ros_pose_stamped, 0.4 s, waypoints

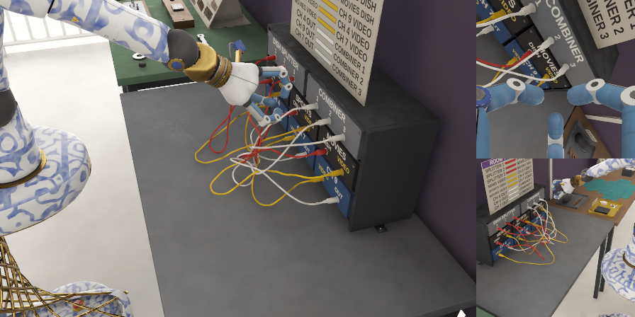R 646 -186 1126, 81 -1 -58, 28 -87 41, 28, tips 0 -22 132, 19 11 132, -19 11 133. Base. Camera 315 -970 1628, 23 76 -60, 96 -30 -1
pose: {position: {x: 0.6463, y: -0.1864, z: 1.1262}, orientation: {x: 0.861, y: 0.224, z: 0.439, w: 0.121}}
gripper: {position: 0.0280}
thumb: {thumb_x: 0.0000, thumb_y: -0.0219, thumb_z: 0.1323}
index: {index_x: 0.0189, index_y: 0.0111, index_z: 0.1323}
middle: {middle_x: -0.0193, middle_y: 0.0108, middle_z: 0.1327}
base: {forward: 0.0000, left: 0.0000, turn_left: 0.000}

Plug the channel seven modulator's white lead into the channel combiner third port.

pose: {position: {x: 0.6040, y: -0.1610, z: 1.1483}, orientation: {x: 0.892, y: 0.233, z: 0.374, w: 0.099}}
thumb: {thumb_x: 0.0000, thumb_y: -0.0220, thumb_z: 0.1324}
index: {index_x: 0.0190, index_y: 0.0110, index_z: 0.1323}
middle: {middle_x: -0.0194, middle_y: 0.0108, middle_z: 0.1327}
